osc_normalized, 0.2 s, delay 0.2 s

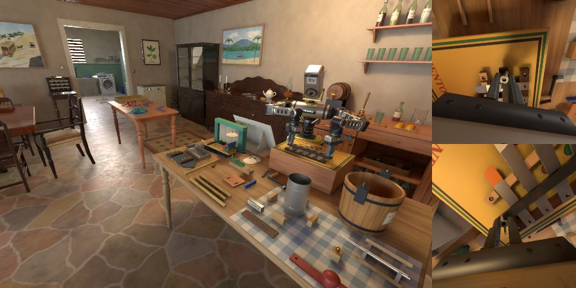R 509 -10 210, 0 0 -100, 67 74 0, 17. L 571 246 209, 0 0 -100, 84 -53 0, 17. Base. Camera 1896 289 729, -76 -52 -39, -57 82 2

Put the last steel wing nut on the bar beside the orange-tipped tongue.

[0.004, 0.001, 0.000, -0.010, -0.001, -0.637, 1.00, 0.000, 0.000, 0.000, 0.001, 0.003, -0.654, 1.00, 0.000, 0.000, 0.000]
